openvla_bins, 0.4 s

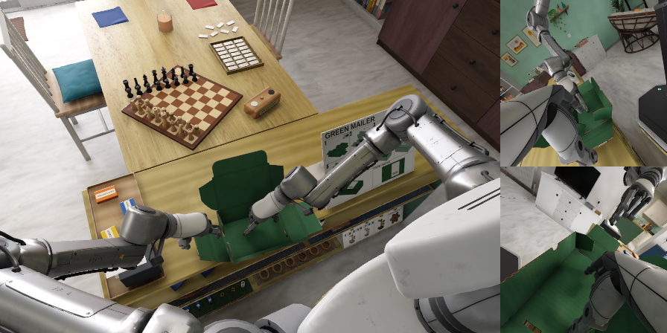R 39 203 1092, -7 58 81, -92 27 -28, 69, tips 9 -6 133, 19 110 135, 6 47 81, -11 43 72. L -137 217 934, 6 54 84, -92 35 -16, 50, tips 11 -5 134, 16 -97 135, 6 -47 80, -11 -43 71. Base. Camera 1779, 6 -57 -82

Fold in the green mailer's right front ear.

172 109 105 125 151 161 180 128 123 128 128 129 128 128 128 128 128 128 128 147 120 130 122 116 136 124 128 128 128 128 128 128 128 128 128 128 128 128 128 128 128
